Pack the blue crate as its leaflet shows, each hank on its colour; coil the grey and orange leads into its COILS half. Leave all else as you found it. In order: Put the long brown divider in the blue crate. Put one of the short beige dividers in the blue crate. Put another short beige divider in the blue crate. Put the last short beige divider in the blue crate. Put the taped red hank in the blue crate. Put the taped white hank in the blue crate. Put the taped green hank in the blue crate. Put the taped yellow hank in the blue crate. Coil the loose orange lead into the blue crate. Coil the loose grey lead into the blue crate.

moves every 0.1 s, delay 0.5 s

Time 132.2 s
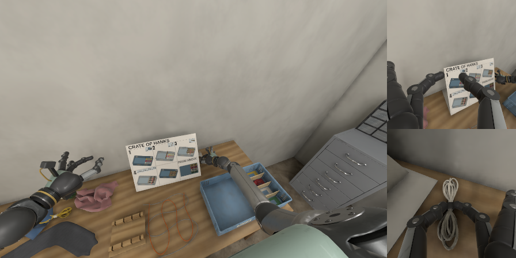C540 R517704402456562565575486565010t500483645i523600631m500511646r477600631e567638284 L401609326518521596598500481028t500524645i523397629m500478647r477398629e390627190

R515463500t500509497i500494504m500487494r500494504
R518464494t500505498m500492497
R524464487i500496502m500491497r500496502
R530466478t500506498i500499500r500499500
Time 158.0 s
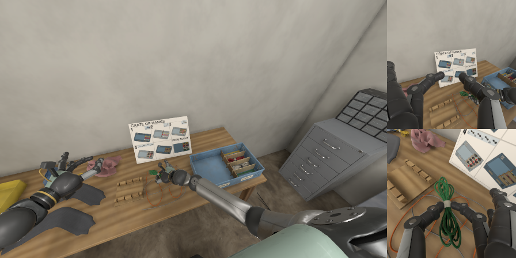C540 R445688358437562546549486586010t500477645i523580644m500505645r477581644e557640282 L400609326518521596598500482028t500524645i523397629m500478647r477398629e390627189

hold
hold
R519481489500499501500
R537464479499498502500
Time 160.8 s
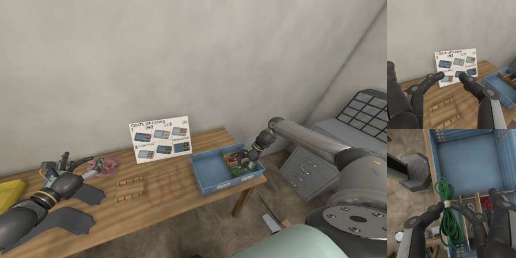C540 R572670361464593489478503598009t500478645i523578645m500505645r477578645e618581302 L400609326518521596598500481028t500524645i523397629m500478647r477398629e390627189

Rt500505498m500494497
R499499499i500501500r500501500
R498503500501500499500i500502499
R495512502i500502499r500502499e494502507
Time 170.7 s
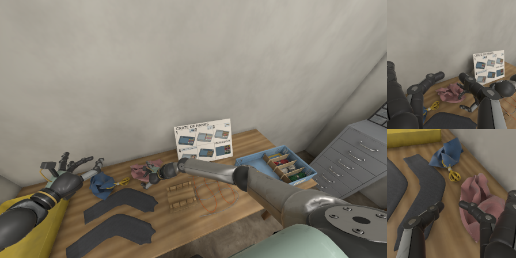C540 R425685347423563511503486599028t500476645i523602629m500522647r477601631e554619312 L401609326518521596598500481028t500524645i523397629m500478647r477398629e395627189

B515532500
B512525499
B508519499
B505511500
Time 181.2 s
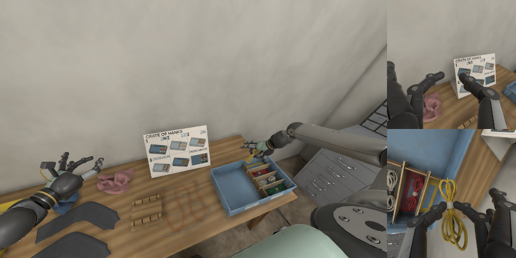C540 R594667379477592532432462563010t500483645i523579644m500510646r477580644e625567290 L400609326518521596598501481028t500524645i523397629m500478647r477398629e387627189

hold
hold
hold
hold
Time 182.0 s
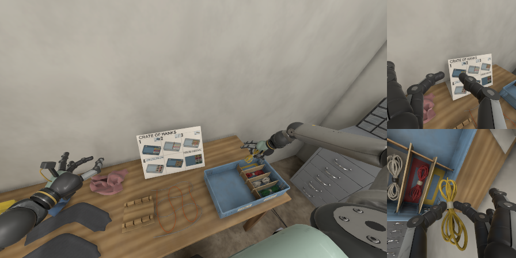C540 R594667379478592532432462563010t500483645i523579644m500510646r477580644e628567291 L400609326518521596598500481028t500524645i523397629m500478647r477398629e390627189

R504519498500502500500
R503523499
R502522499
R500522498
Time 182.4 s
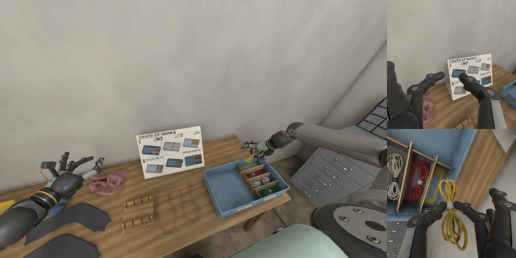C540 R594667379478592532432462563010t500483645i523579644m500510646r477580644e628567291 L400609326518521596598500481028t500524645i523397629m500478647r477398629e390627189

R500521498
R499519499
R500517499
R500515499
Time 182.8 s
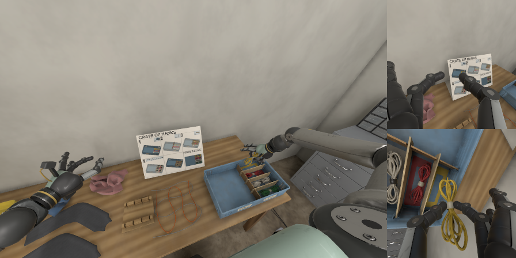C540 R596676379478592532434462564010t500483645i523579644m500510646r477580644e627569292 L400609326518521596598500481028t500524645i523397629m500478647r477398629e390627189

R500512498
R500506498
hold
R499499499
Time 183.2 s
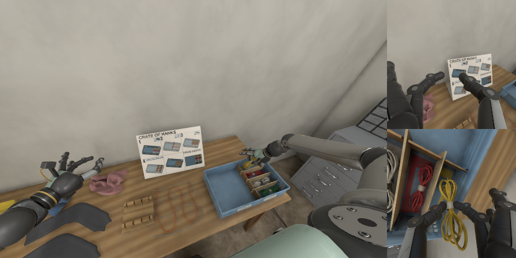C540 R596685379478592532433462564010t500483645i523579644m500510646r477580644e625574294 L400609326518521596598500481028t500524645i523397629m500478647r477398629e390627189

hold
Rt500505498i500501500m500495498
Rt500502499m500498499
Rt500499500i500499500m500501500
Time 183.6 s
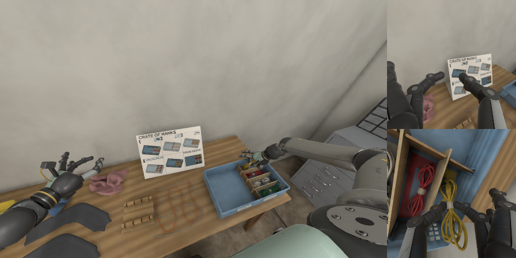C540 R596690379478592532433462564010t500483645i523579644m500510646r477580644e623577296 L400609326518521596598500481028t500524645i523397629m500478647r477398629e390627189

Ri500499500
Rt500499500
Rt500499500m500501500
Rt500496500m500503500
Rt500492500i500508496m500509500r500508496
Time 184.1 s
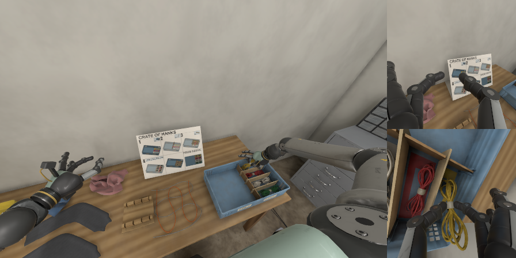C540 R596690379478592532433462564011t500482645i523580644m500511646r477580644e623577296 L400609326518521596598500481028t500524645i523397629m500478647r477398629e390627189

Rt500491500i500512493m500509500r500514492
Rt500495500i500518489r500516490
Rt500499500i500514491r500512492
Rt500502500i500511493r500510492
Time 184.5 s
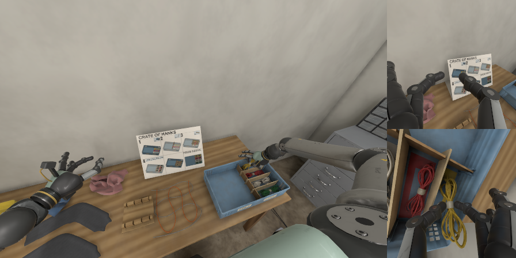C540 R596690379478592532433462564014t500481645i523579644m500512647r477580644e623577296 L400609326518521596598500481028t500524645i523397629m500478647r477398629e390627189

R499497499i500506495m500502500
R499491499t500503500i500504497r500504496
R500484499t500502500
R500479499r500503498
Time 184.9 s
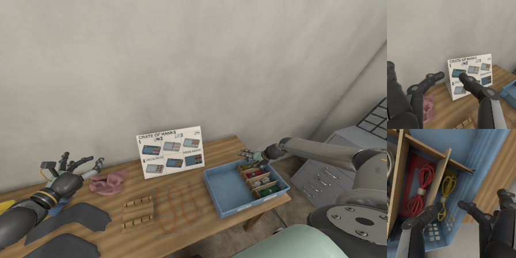C540 R596690379478592532433462564029t500473645i523593636m500520646r477594637e623577296 L400609326518521596598500481028t500524645i523397629m500478647r477398629e390627189

R500475499
R499465499r500504496
R499455499
R500452498r500502498
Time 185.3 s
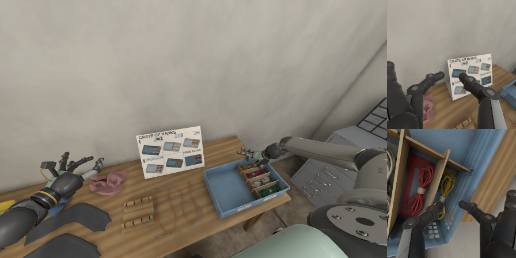C540 R595687379478592532433462564029t500476645i523602630m500522646r477599633e623576295 L400609326518521596598500481028t500524645i523397629m500478647r477398629e390627189

R500454499
R499473499499500500500
R499491499
hold
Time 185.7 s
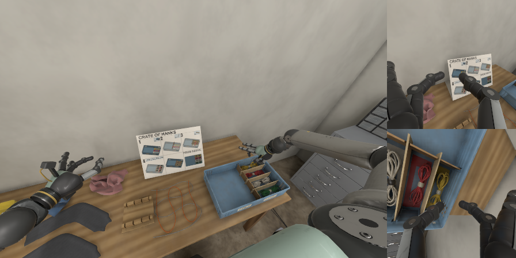C540 R596675379478592532434462564028t500476645i523602629m500522646r477601630e626571292 L400609326518521596598500481028t500524645i523397629m500478647r477398629e390627189

hold
hold
hold
Rt500497501m500502501
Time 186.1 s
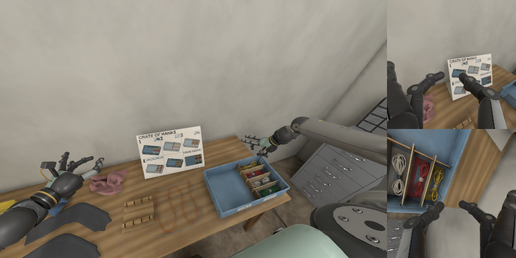C540 R596660379478592532433462564028t500476645i523602629m500522646r477603629e629564289 L400609326518521596598500481028t500524645i523397629m500478647r477398629e390627190

Rt500485504m500515504
Rt500470505m500533504
Rt500456501m500544500
Rt500459496m500538496
hold
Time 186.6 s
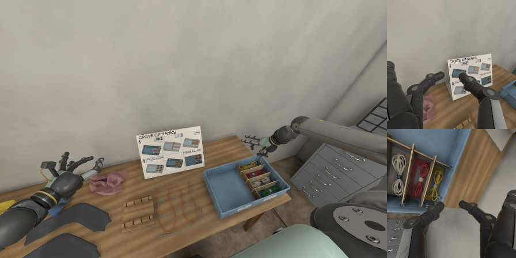C540 R596660379478592532434462564028t500476645i523602629m500522646r477603629e629564289 L400609326518521596598500481028t500524645i523397629m500478647r477398629e390627189

hold
hold
hold
B500502499
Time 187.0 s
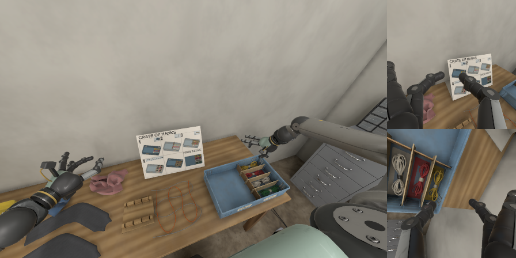C540 R596660379478592532434462564081t500452650i523602629m500551651r477603629e629564289 L400609326518521596598500481028t500524645i523397629m500478647r477398629e390627189

B499508497
B498516495
B497525492
B496533490
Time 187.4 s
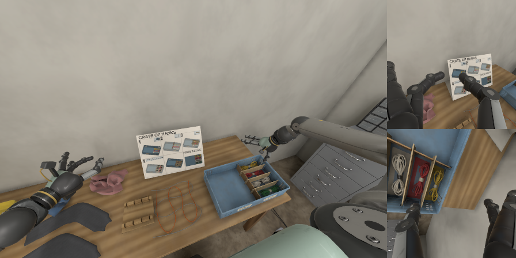C540 R596660379478592532434462564126t500426645i523602629m500574647r477603629e629564289 L400609326518521596598500481028t500524645i523397629m500478647r477398629e390627189

R497496497 B495541487
B494548485
B494554483
B493559481
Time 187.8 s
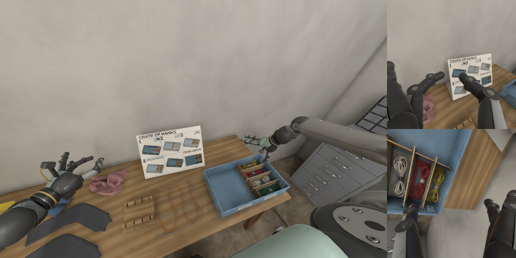C540 R595661379478592531434462565126t500424645i523602629m500574647r477603629e628564288 L400609326518521596598501481028t500524645i523397629m500478647r477398629e388627188

B493563479
B493565479
B493568478
B492570478
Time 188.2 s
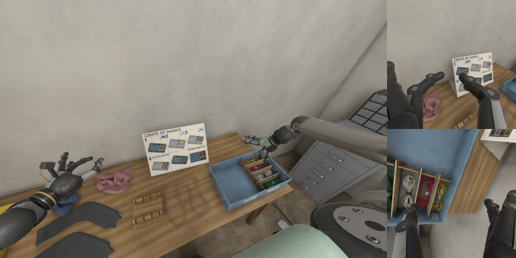C540 R595660379478592532434462564126t500424645i523602629m500574647r477603629e629564288 L400609326518521596598500481028t500524645i523397629m500478647r477398629e389627189

B492571477
B492569478
B493565479
B493564480
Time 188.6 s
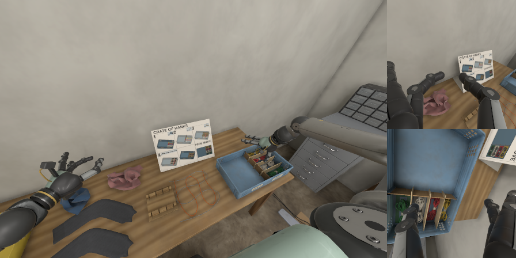C540 R595660379478592532433462564126t500424645i523602629m500574647r477603629e629564289 L400609326518521596598500481028t500524645i523397629m500478647r477398629e389627189

B493559481
B494553483
B495548484
B495541487
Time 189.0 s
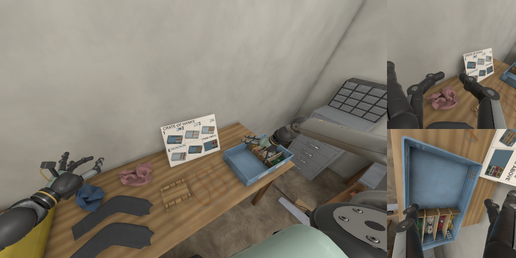C540 R596659379478592532433462564126t500424645i523602629m500574647r477603629e630564289 L400609326518521596598500481028t500524645i523397629m500478647r477398629e390627190

B495534489
B497526491
B498517494
B499509497
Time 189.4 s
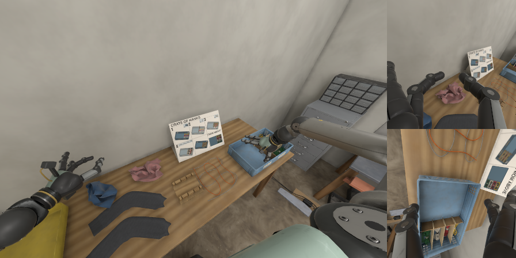C540 R596660379478592532433462564126t500424645i523602629m500574647r477603629e629564289 L400609326518521596598500481028t500524645i523397629m500478647r477398629e390627190

hold
hold
hold
hold
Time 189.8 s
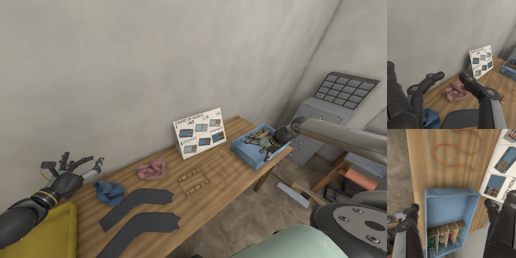C540 R596659379479592532433462564126t500424645i523602629m500574647r477603629e630564289 L401609326518521596598500481028t500524645i523397629m500478647r477398629e391627190

hold
hold
hold
hold
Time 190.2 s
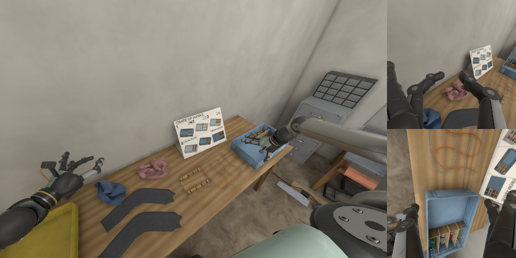C540 R596660379478592532434462564126t500424645i523602629m500574647r477603629e629564289 L400609326518521596598500481028t500524645i523397629m500478647r477398629e390627189

hold
R499499499
R496499502501501500500
R491499507503502500500
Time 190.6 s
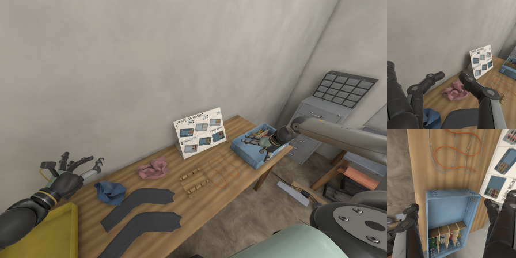C540 R596660379478592532433462564126t500424645i523602629m500574647r477603629e629564289 L400609326518521596598500481028t500524645i523397629m500478647r477398629e390627189

R485500513505503500500
R479500518506505500500
R473499522508508501500
R468498525509510503500
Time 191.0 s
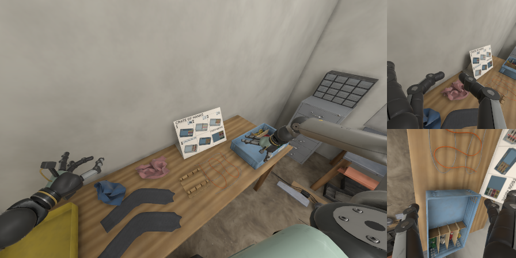C540 R596660379478592532434462564126t500424645i523602629m500574647r477603629e629564288 L400609326518521596598500481028t500524645i523397629m500478647r477398629e390627189

R465497528511513504500
R464497528512516506500
R463496527513519509500
R463493526514523512500e486523512
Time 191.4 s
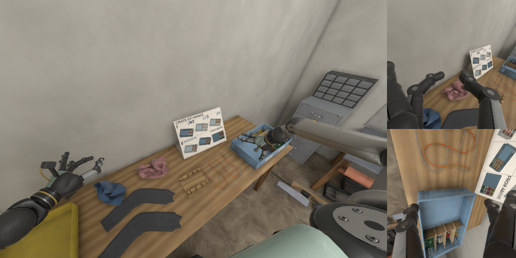C540 R590660385480590538437458565126t500424645i523602629m500574647r477603629e627567291 L400609326518521596598500481028t500524645i523397629m500478647r477398629e390627189

R463492523514527516500e485527510
R465491517514529519500e484529508
R468490512514532523500
R472490505513535526500
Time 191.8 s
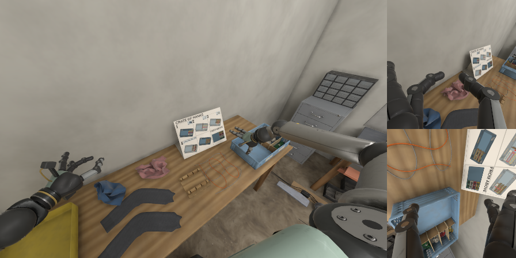C540 R576660398484582555453445569126t500424645i523602629m500574647r477603629e623573297 L400609326518521596598500481028t500524645i523397629m500478647r477398629e390627189

R473489501512537528500e475537506
R475487500510535526500e469541506
R475484502506530521500e464540507
R475481506502524516500e458537508
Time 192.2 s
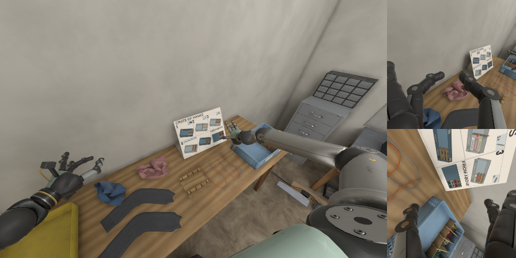C540 R560657409493566575494425566126t500424645i523602629m500574647r477603629e617583301 L400609326518521596598500481028t500524645i523397629m500478647r477398629e390627189

R477483506499519511500e456533508
R480489502495516510500e455528507
R482495497491516510500e454526505
R484501492489515511500e455522503
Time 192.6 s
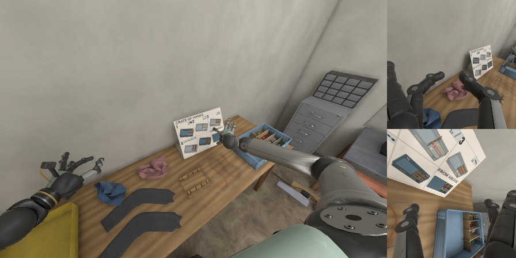C540 R549652411512553584554426539126t500424645i523602629m500574647r477603629e607598304 L400609326518521596598500481028t500524645i523397629m500478647r477398629e390627189

R484507487487513511500e456520500
R483512482485512511500
R482516478483510511500
R481518475482509512500
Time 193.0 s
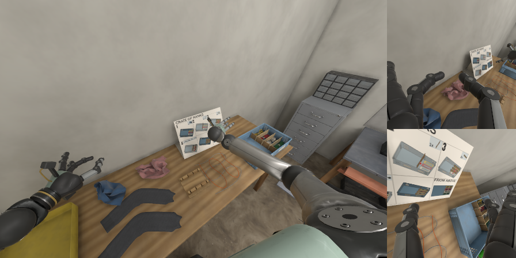C540 R539646413527559576577440520126t500424645i523602629m500574647r477603629e589613306 L401609326518521596598500481028t500524645i523397629m500478647r477398629e390627189

R480519473482508512500
R479518472483506511500
R480516473484504510500
R481515473485503509500
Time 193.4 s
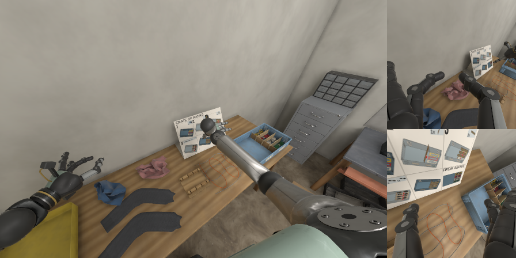C540 R532649408529577557589457513126t500424645i523602629m500574647r477603629e571623306 L401609326518521596598500481028t500524645i523397629m500478647r477398629e390627189

R482512476487502508500
R484510479488502507500
R488507483491501506500
R491505487493500505500
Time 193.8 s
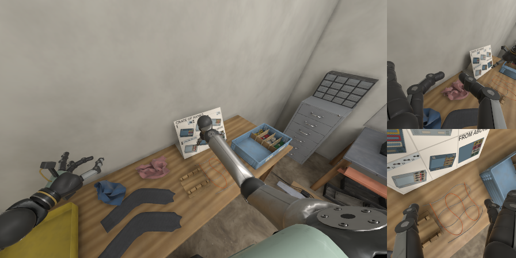C540 R522657396519593531597477511126t500424645i523602629m500574647r477603629e555628303 L401609326518521596598500481028t500524645i523397629m500478647r477398629e390627189

R495503491496500503500
R498500496
hold
hold
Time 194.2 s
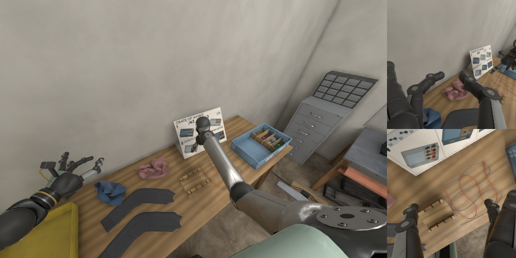C540 R514663385507599511599492510126t500424645i523602629m500574647r477603629e544630300 L401609326518521596598500481028t500524645i523397629m500478647r477398629e390627189

hold
hold
hold
R503500500
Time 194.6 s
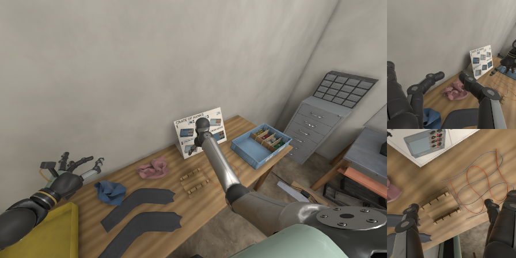C540 R511665382502600504599497510126t500424645i523602629m500574647r477603629e541631298 L401609326518521596598500481028t500524645i523397629m500478647r477398629e390627189

hold
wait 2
R501518499
R501538499
R501546499
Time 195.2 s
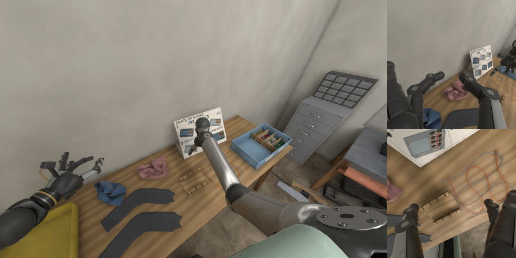C540 R511665382502600504599497510126t500424645i523602629m500574647r477603629e541630298 L401609326518521596598500481028t500524645i523397629m500478647r477398629e390627189

R501545500500501500500
R502544499
R502542498
R501526498
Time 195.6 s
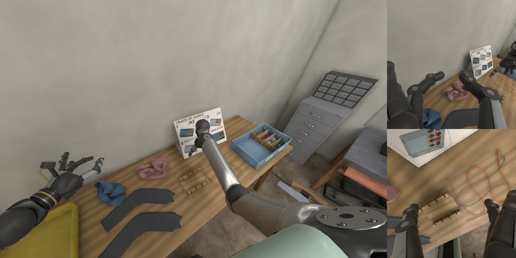C540 R511670382502600504599497510126t500424645i523602629m500574647r477603629e541631298 L401609326518521596598500481028t500524645i523397629m500478647r477398629e390627189

hold
hold
R501499499
Rt500502500m500498500
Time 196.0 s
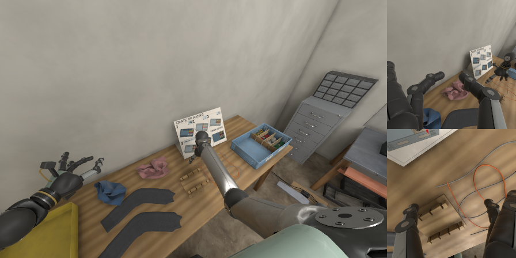C540 R511691382502600503600497510126t500424645i523602629m500574647r477603629e539632295 L401609326518521596598500481028t500524645i523397629m500478647r477398629e390627189

Rt500506500m500495500
Rt500509500m500492500
Rt500510500m500490500
Rt500511500m500490500
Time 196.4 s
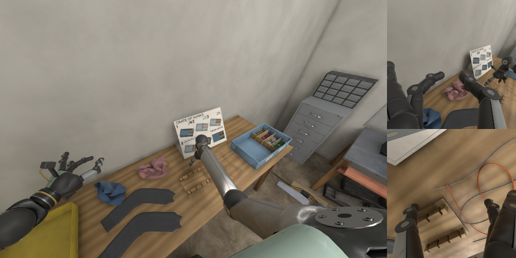C540 R511695381502600504600497510126t500424645i523602629m500574647r477603629e539633294 L401609326518521596598500481028t500524645i523397629m500478647r477398629e390627189

Rt500509500m500489500
Rt500507500m500489500
Rt500506500m500489500
Rt500506500m500489500
Rt500507500m500489496
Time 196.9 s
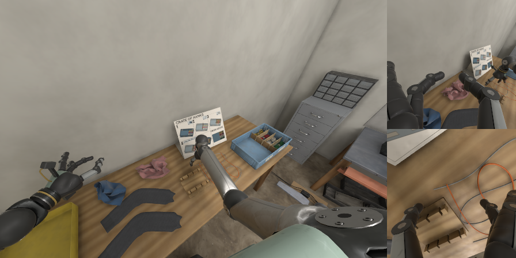C540 R511695381502600504600497510112t500434645i523602629m500564647r477603629e539633294 L401609326518521596598500481028t500524645i523397629m500478647r477398629e390627189

Rt500508499m500489491
Rt500508499m500489487
Rt500509498m500490488
Rt500509495m500490492
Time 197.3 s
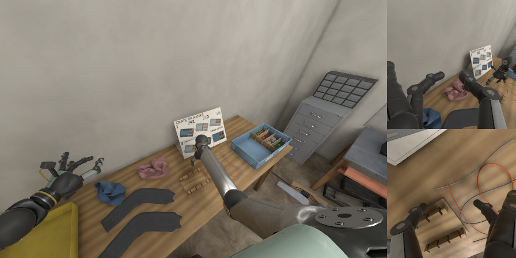C540 R511695381502600504600497510091t500442645i523602629m500551647r477603629e539633294 L401609326518521596598500481028t500524645i523397629m500478647r477398629e390627189

Rt500509492m500490496
Rt500509489m500490499
Rt500510488m500490500
Rt500510491m500495500
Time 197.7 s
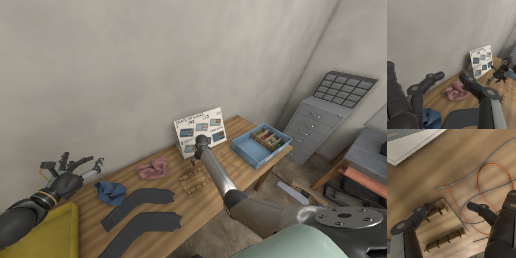C540 R511695381502600504600497510067t500450645i523602629m500535636r477603629e539633294 L401609326518521596598500481028t500524645i523397629m500478647r477398629e390627189

Rt500508495m500494499
Rt500507499
Rt500506501m500496500
Rt500507501m500498500
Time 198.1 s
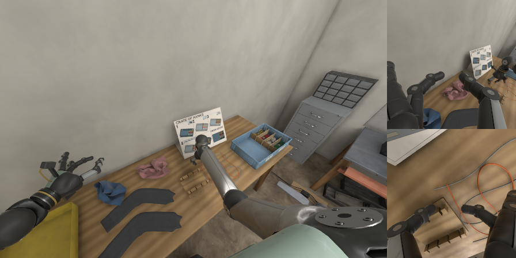C540 R511695381502600504600497510044t500463636i523602629m500524631r477603629e539633294 L401609326518521596598500481028t500524645i523397629m500478647r477398629e390627189

hold
Rt500505500
Rt500504499
Rt500504499
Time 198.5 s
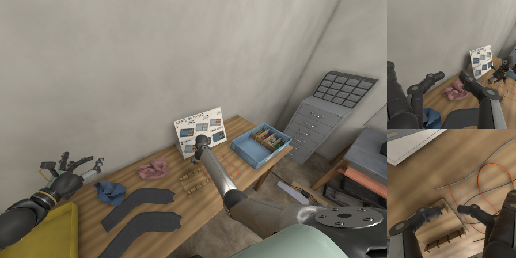C540 R511695381502600504600497510027t500472629i523602629m500517630r477603629e539633294 L401609326518521596598500481028t500524645i523397629m500478647r477398629e390627189

Rt500501499m500498499r500499501
Rt500502498i500498501m500494497r500496503
Rt500502500i500500499m500500501r500500501
Rt500502499i500500499m500498499
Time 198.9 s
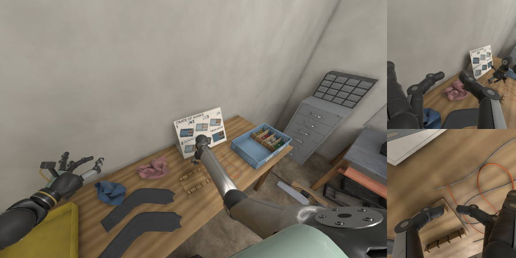C540 R511695381502600504600497510020t500478630i523602629m500516631r477603629e539633294 L401609326518521596598500481028t500524645i523397629m500478647r477398629e390627189

Rt500501501i500502498m500503502
Ri500501500m500502501r500501499
hold
R501501500t500501500m500501500
R501510502500504500500
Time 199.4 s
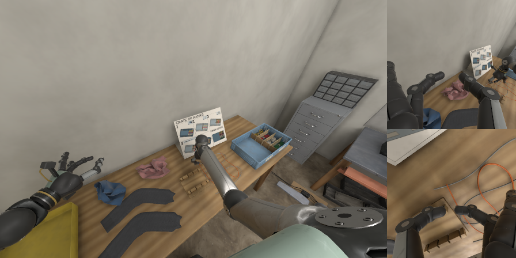C540 R511695381502600504600497510014t500481628i523600631m500513629r477600631e539633294 L401609326518521596598500481028t500524645i523397629m500478647r477398629e390627189

R501520504500508500500
R501523505500509500500
R501520504500508500500i500500499
R501514501
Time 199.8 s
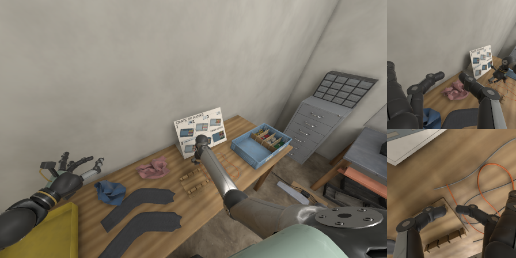C540 R511695381502600504600497510016t500482629i523603629m500515631r477602629e539633294 L401609326518521596598500481028t500524645i523397629m500478647r477398629e390627189

R501510500i500501499
R501508500i500504496
R501507499i500504496
R500504499
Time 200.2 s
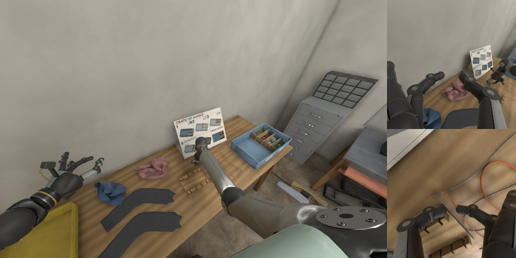C540 R511702383503600503600497500015t500483629i523602630m500516631r477602629e536631297 L401609326518521596598500481028t500524645i523397629m500478647r477398629e390627189

Ri500502498
hold
Rt500499501
Rt500500501m500499500
